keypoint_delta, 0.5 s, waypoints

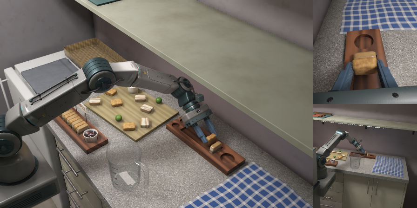R 204 917 1016, 50 61 -62, -78 0 -62, 44. Base. Camera 979, 0 60 80, 100 0 0

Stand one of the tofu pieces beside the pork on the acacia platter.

R504518494498500498506500503 B500500500
